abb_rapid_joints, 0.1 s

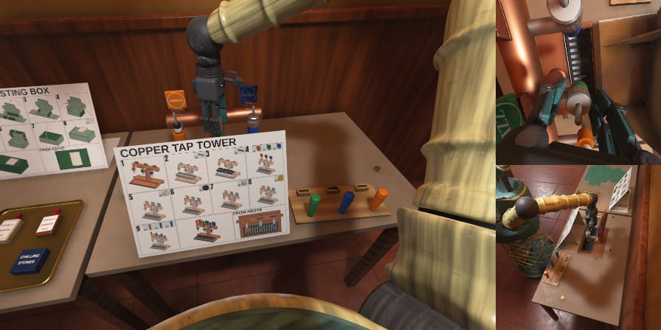R joints 143 32 37 108 -51 -64 -6, 698 -176 945, 1 0 -100, -79 61 -1, 50. Torso joints 469. Base. Camera 126 -34 1322, 66 -29 -69, -40 -92 0
MoveAbsJ [142.8,31.6,37.1,108.0,-50.9,-64.5,-6.0], vmax, fine, tool0;
g_MoveTo 50.4;
Set_torso [469.1];
Set_base [0.0,0.0,0.0];

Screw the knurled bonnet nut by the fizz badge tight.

MoveAbsJ [139.7,34.8,41.9,108.1,-54.8,-67.7,-29.8], vmax, fine, tool0;
